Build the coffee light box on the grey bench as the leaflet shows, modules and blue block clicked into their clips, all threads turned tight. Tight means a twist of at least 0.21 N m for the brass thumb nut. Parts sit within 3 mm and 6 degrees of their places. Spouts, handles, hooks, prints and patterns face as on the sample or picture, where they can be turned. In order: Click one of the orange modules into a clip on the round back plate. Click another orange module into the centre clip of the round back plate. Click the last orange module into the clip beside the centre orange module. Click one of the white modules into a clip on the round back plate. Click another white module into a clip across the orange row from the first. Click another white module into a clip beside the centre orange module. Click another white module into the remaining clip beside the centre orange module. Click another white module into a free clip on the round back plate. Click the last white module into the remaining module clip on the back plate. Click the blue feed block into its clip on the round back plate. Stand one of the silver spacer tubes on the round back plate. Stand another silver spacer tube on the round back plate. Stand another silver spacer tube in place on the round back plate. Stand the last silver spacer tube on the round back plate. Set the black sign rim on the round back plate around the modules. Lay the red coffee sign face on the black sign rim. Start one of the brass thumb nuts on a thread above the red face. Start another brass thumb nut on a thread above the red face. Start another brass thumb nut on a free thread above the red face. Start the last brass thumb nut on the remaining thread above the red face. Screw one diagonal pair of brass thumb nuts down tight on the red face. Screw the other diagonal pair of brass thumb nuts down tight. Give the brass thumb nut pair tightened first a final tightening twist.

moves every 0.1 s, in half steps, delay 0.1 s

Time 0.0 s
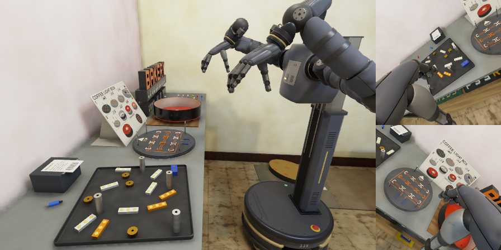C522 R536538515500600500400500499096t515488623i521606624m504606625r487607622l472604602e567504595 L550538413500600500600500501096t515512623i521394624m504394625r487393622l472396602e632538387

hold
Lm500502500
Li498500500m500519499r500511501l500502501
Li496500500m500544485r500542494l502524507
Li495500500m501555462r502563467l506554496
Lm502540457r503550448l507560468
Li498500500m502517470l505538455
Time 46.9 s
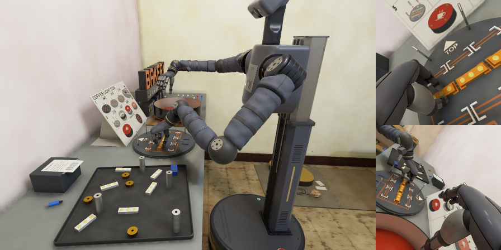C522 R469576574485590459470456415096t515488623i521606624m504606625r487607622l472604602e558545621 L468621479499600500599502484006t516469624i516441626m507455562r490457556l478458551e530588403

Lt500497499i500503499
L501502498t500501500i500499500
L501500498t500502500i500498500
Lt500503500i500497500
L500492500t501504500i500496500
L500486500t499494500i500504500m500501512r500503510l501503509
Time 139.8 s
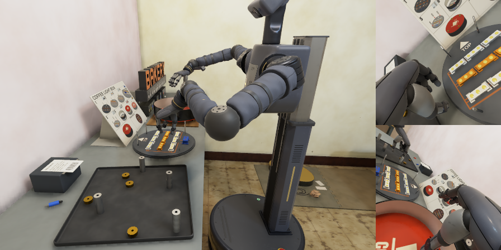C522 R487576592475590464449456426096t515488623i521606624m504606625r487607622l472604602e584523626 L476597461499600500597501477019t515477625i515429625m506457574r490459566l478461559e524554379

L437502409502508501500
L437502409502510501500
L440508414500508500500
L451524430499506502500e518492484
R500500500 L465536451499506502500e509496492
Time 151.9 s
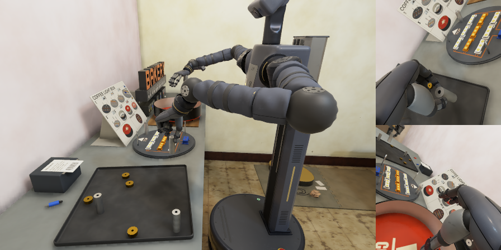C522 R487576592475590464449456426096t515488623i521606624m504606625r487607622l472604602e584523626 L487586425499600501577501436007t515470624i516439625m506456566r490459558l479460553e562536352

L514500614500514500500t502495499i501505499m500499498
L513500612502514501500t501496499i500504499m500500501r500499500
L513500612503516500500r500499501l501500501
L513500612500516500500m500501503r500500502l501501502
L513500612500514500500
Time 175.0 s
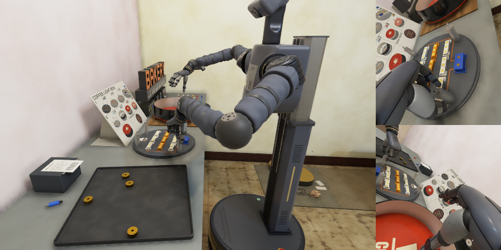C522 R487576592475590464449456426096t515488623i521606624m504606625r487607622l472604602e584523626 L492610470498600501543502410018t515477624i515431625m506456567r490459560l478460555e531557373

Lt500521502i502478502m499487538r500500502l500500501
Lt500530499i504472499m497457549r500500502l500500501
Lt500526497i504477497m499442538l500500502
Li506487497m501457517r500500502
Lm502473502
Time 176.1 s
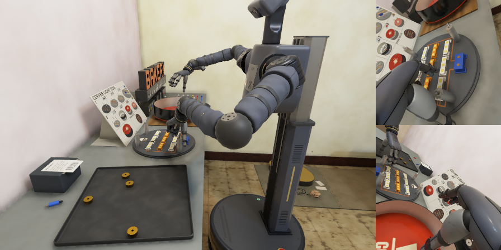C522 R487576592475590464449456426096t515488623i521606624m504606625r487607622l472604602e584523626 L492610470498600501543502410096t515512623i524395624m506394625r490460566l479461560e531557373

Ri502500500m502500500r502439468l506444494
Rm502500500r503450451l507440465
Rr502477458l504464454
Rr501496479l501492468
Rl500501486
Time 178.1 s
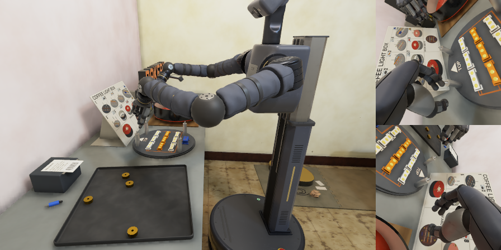C522 R450590553466594505472494404024t515526624i524565626m506566625r490540566l479539559e540553611 L446591471468595497514502401024t515474625i524435626m506435625r490460566l479461560e515548389

R490502487505498504500t500502500i500499500m500499500 L482500501499504507500t500498500
R498500496502498501500t500501500i500501500 L494498501
R500500500t500502500
hold
hold
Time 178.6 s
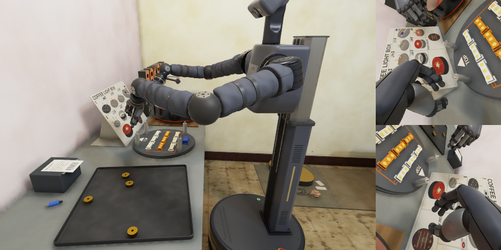C522 R447591549464593508475499403021t515529625i524564625m506564625r490540566l479539559e536554607 L440591471462593498510502400020t515471624i524436626m506436625r490460566l479461560e513548391

B500500496
B500500485
B500500471
R502500504 B500500458
L501500506 B500500448
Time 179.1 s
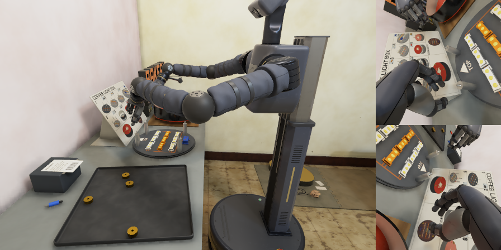C522 R451591558464593510469499405020t515529625i524565625m506564625r490540566l479539559e541554610 L440591480462593501504502400020t515471624i524436626m506436625r490460566l479461560e509548395

R502500504 B500500439
B500500433
R502500501500502500500 B500500429
L502498501 B500500427
B500500428
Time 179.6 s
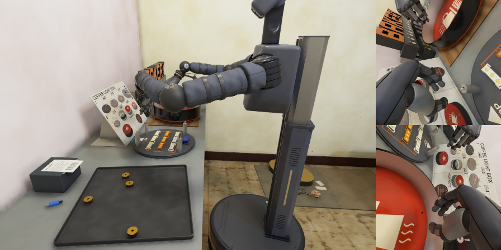C522 R473591594468593519446499416020t515529625i524565625m506564625r490540566l479539559e572554621 L443591521464593510479502402020t515471624i524436626m506436625r490460566l479461560e490548420

B500500431
B500500437
B500500446
B500500456
L498500496 B500500467
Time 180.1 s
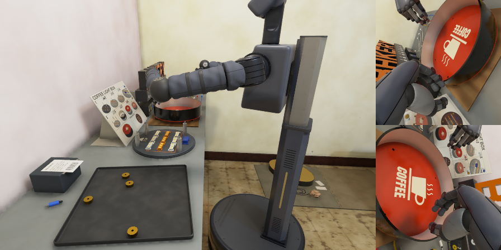C522 R503591621473593526427498431020t515529625i524565625m506564625r490540566l479539559e607554624 L456591558467593518456502410020t515471624i524436626m506436625r490460566l479461560e476548450

R497498498 B500500480
hold
R497500498 L498500496
hold
hold
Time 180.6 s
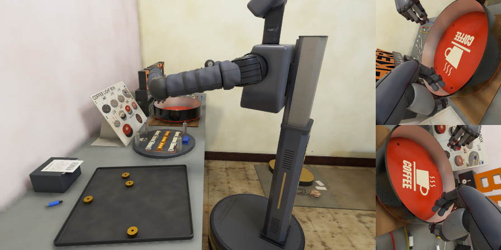C522 R509591626475593527424499435020t515529625i524565625m506564625r490540566l479539559e616554623 L459591565468593520451502413020t515471624i524436626m506436625r490460566l479461560e474548458

hold
hold
R503502502 L499502504500502500500
R505506504500502500500 L498506509
R505510504 L499510507500502500500
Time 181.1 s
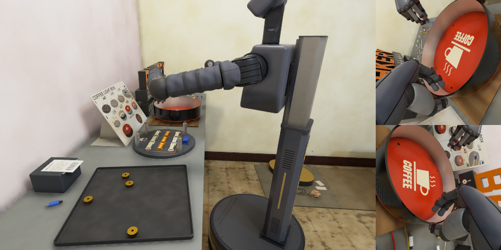C522 R509591626475593528424499435020t515529625i524565625m506564625r490540566l479539559e616554623 L459591565468593520451502413020t515471624i524436626m506436625r490460566l479461560e474548458

R503512502 L502510504
L502506501
L500504500
hold
hold
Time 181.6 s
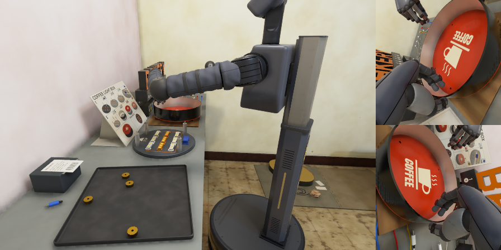C522 R510593626475593528423499436020t515529625i524565625m506564625r490540566l479539559e616555623 L459593566468593520450502413020t515471624i524436626m506436625r490460566l479461560e475549459

R501510498499500502500 L500508500
R501520498 L500518500
R500528500 L500528500
R498534499502500501500 L500532500499502502500
R498534499 L500534500
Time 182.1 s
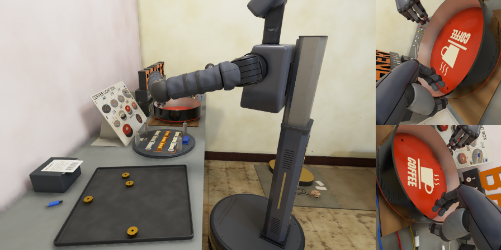C522 R510598626474593527423498436020t515529625i524565625m506564625r490540566l479539559e617556622 L459598566468593520450502413020t515471624i524436626m506436625r490460566l479461560e475551460

R501532498 L500534500
R500528500 L498528499
R500522500 L501522498
R500512500
L500502500
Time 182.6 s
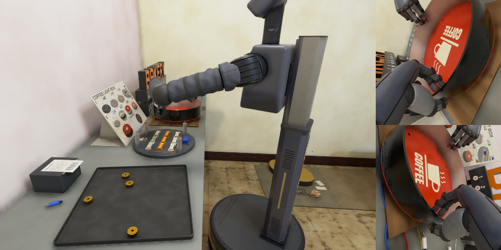C522 R510606626474593528423498436020t515529625i524565625m506564625r490540566l479539559e617560621 L459606566468593520449501414020t515471624i524436626m506436625r490460566l479461560e476555460

hold
Rt500504500i500496500m500496500 Lt500496500i500506500m500504500
Rt500505500i500495500m500495500 Lt500495500m500505500
Rt500505500i500495500m500495500 Lt500495500i500507500m500505500
Rt500505500i500495500m500495500 Lt500495500i500507500m500505500
Rt499505500i500495500m500495500 Lt500496500i500507500m500505500
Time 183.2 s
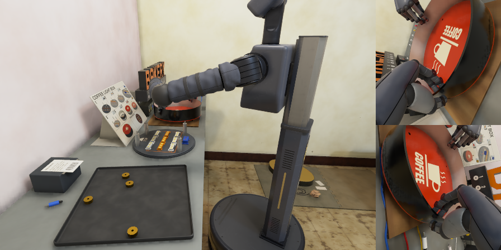C522 R510606626474592528423498436010t516534625i524559625m506559625r490540566l479539559e617560621 L459606566468593520449501414009t515466624i524443626m506441626r490460566l479461560e476555460

Rt499505500i500495500m500495500 Lt500496500i500506499m500505500
Rt500505500i500495500m500495500 Lt500495500m500506500
Rt500502500i500496500m500499500 Lt500499499i499503499m500501499
Rt501509496i499497498m500496497r500501499 Lt501491497i498506498m500504497r500500498l500500499
Rt502517493i498495497m500492495r500500497l500500497 Lt502483493i497509497m500508495r500500497l500500497
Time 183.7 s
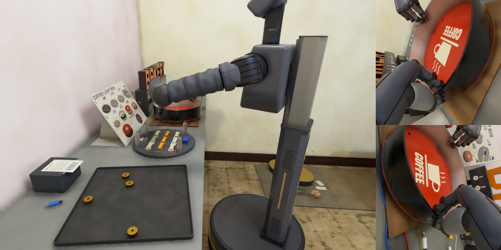C522 R510605626474592528423498436001t515538625i524553626m506555626r490540566l479539559e617560621 L459605566468593520449501414001t515463625i524449626m506445626r490460566l479461560e476555460

Rt502522491i498492496m499489494 Lt503478491i497511495m499510494l501500497
Rt502520492r500500497 Lr500500497
Rr500500497l501501498 Lm499510495r500500497l501499497
R501498498r500500497l501501498 Li497510496
Rm500489494r500500497l501501498 Lr500500497l500500498
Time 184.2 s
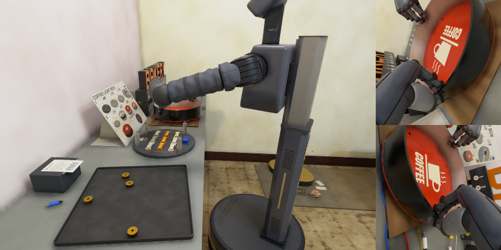C522 R510606626474592528424498436000t515540624i524552625m506555625r490540562l479540555e617560621 L459606566468593520449501414000t515461624i524450625m506446625r490460562l479460555e476555460

Rr500500497l500500498 Lr500499497l500500498
hold
Rr500501497l500500498 Li496510496r500499497l500499498
R500496500
hold
Rr500501499l500501499 Lr500499499l500499499
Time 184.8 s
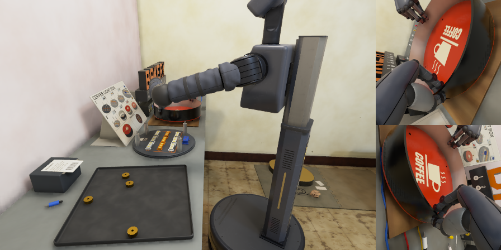C522 R510606626474592528424498436000t515540624i524552625m507554625r490541557l479541552e617560621 L459606566468593520449501414000t515461624i524450626m506446625r490459557l478459552e476555460

hold
hold
R501492498t503520492r499502499 L500494500
R501484498 L500484500
R500470500 L501470498
R501458498 L501458498
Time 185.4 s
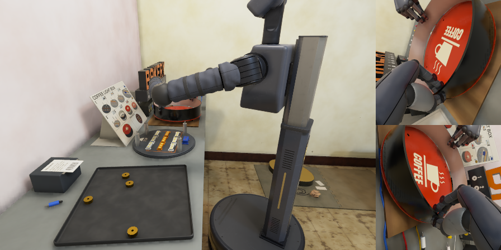C522 R510603626474592528423498436000t515540624i524552625m507554625r490543556l478542551e617559621 L459603566468593520449501414000t515461624i524450626m506447625r490458556l478458551e476555460

R501444498 L501442498e491468498
R501432496 L500432497e490462497
R498432483 L500432484500498500500
R495440468 L499440466
R490460446500498500500 L496460441500496500500
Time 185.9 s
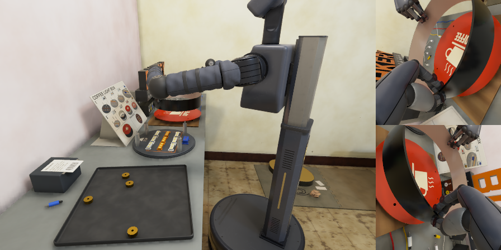C522 R510587624474592528423498436000t515540624i524552625m507554625r490543556l478542551e617554623 L459587564468593520450501413000t515461624i524450626m506447625r490458556l478458551e474547458

R484484426500496500500e484496500 L495486419
R484496418498496499500e476500499 L493498410500496500500
R485500416498496499500e474506497 L493500410500496500500
R485500419500496500500i498494497m498488494 L494500411498496499500
R485498419500496500500 L494498414498496499500
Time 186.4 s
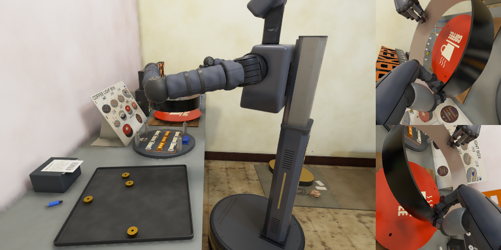C522 R505584603474593526426498433000t515540624i524552625m507555625r490543556l478542551e611553623 L457584541467592519453501412000t515461624i524450626m506447625r490458556l478458551e474545437

R485498419499496502500 L494498414500494500500
R486498418499496502500 L494500411e526484419
R485498416500494500500 L494500411498496499500
R484498418 L496498412498494499500
R485500419500496500500 L496500412
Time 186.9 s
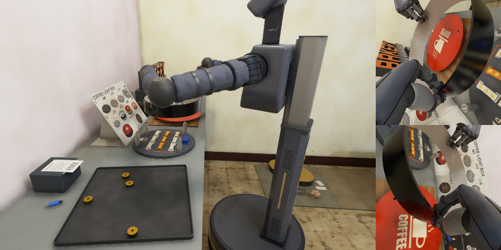C522 R501584581472593525429498430000t515540624i524552624m507555625r490543556l478542551e601556621 L455584517466593517457501410000t515462624i524450626m506447625r490458556l478458551e481542415

R485498419500496500500 L494500414500496500500
R485498419500496500500 L494498414500496500500
R486498418499496502500 L493498413500496500500
R484498418499496502500 L493498413500496500500
R484500418500496500500 L496498412498494499500
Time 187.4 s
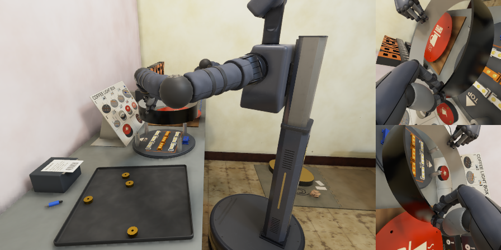C522 R497584558471593524432497427000t515540624i524552624m507555625r490543556l478542551e587560615 L454584492466593516461502408000t515462624i524450626m506447625r490458556l478458551e494537395

R485498419500496500500 L496500412
R487498420500496500500 L496500415500496500500
R486498428500496500500 L495498422500496500500
R489500437 L497500433500496500500
R492506453499498502500 L496506451t504478491m499508496r500499499
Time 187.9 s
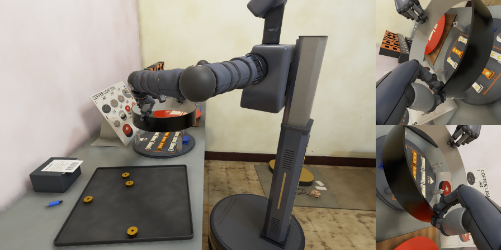C522 R492584537470593523435498424000t515540624i524552624m507555625r490543556l478542551e571562604 L452584469465593515465502406000t515462624i524450626m506447625r490458556l478458551e508529383

R495512468 L498512468
R497514485i498495498 L500514484
R499512494 L501514496
R500506500
hold
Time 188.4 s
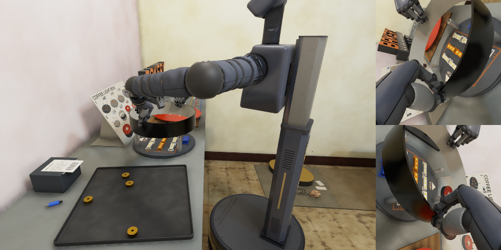C522 R491587531470592523435497424000t515540624i523553624m507555625r490543556l478542551e567564600 L452588462465593514465502406000t515462624i524450626m506447625r490457556l478458551e512526380

L502498501
hold
R501500498 L502500501
R501506498m498487493 L503506500
R501512498 L504512498
R502518497e503500502 L502518497
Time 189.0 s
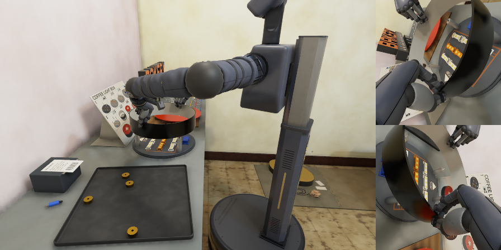C522 R491588531469592523435497424000t514540624i523552624m505555625r490543556l478542551e567565600 L452589462465593514465502406000t515462624i524450626m506447625r490457556l478458551e512526380

R502526497i500495499m501488494e506506499 L501526498
R501536498500500500500 L503538500
R500546500 L503544500
R502550501 L502548501
R503550500 L502550501
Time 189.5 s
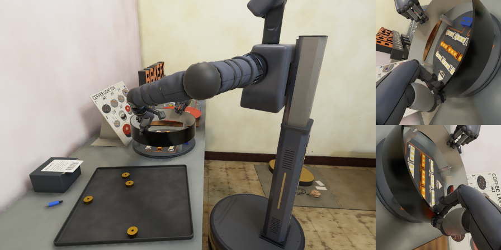C522 R491599530469593522436497423000t515540624i524552625m506554625r490543556l478542551e570569599 L452599462465593514465502406000t515461624i524450626m506447625r490457556l478458551e510527381

R501542498 L500542500
R500532500 L501532498
R500522500 L503522500
R502516501 L502514501
R500512500 L502512501
